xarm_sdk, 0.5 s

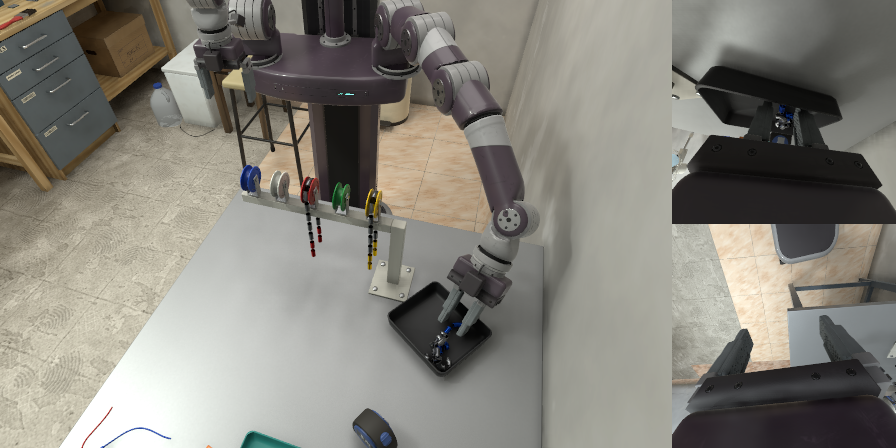R 293 -173 234, 0 0 -100, 0 100 0, 94. L 672 380 22, 49 -31 -82, 55 84 1, 31. Camera 1099 275 742, -65 -17 -74, -21 98 -4
right.set_servo_cartesian([293.4, -173.2, 234.2, -180.0, -0.1, -180.0])
right.set_gripper_position(850)
left.set_servo_cartesian([671.8, 380.0, 21.9, 179.5, 35.3, 146.4])
left.set_gripper_position(282)

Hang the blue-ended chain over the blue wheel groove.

right.set_servo_cartesian([293.9, -172.8, 234.1, -180.0, -0.1, -180.0])
left.set_servo_cartesian([671.7, 380.3, 21.0, 179.6, 35.3, 145.9])
left.set_gripper_position(2)
